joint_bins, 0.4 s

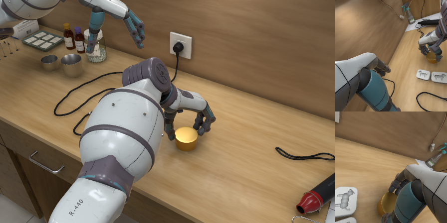R joints 103 20 -78 87 -140 73 -120, 857 82 50, 1 1 -100, 99 15 1, 60, tips 21 15 153, 30 94 154, 6 97 155. L joints 77 53 -25 122 51 -97 40, 702 302 223, 0 0 -100, -100 0 0, 119, tips 22 14 152, 30 -130 154, 6 -130 154. Torso joints 348. Camera 649 -553 691, 18 74 -65, 97 -24 0

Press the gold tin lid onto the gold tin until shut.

128 128 128 128 128 128 128 135 127 124 128 128 130 128 128 131 129 128 128 128 128 128 128 128 255 128 128 128 128 128 128 128 128 128 128
